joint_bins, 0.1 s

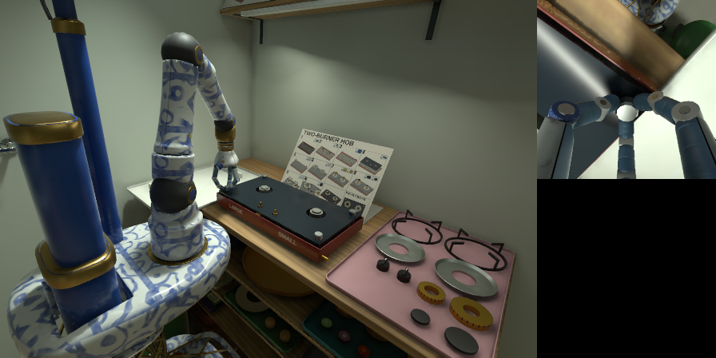R joints -32 10 -2 125 -2 46 -65, 360 167 88, 0 -4 -100, -12 99 -4, 19, tips 0 -17 145, 16 9 145, -15 9 145. Torso joints 479. Base. Camera -230 -605 527, 67 63 -38, 70 -72 4

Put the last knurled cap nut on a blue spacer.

129 127 127 129 132 125 130 8 128 128 128 128 128 128 128 128 128 128 128 128 128
